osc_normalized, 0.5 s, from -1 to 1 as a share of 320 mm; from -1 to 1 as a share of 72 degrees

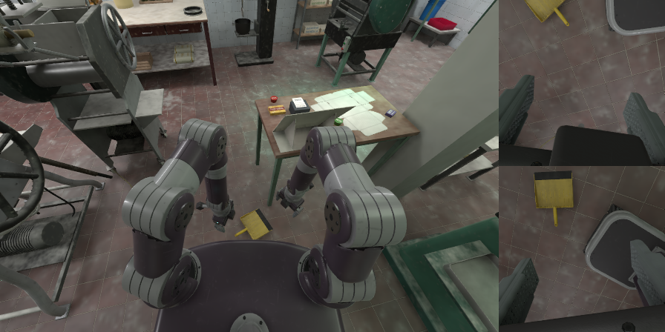R 360 -172 112, 8 0 -100, -76 -65 -6, 94. L 300 104 112, 7 -3 -100, -94 32 -7, 94. Base. Head 0 54. Camera 14 3 911, 58 0 -81, 0 -100 0

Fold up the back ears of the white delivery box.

[0.000, -0.002, 0.000, 0.000, 0.000, 0.000, -1.00, 0.000, -0.002, 0.000, 0.000, 0.000, 0.000, -1.00, 0.184, -0.401, 0.052, 0.000, 0.000]
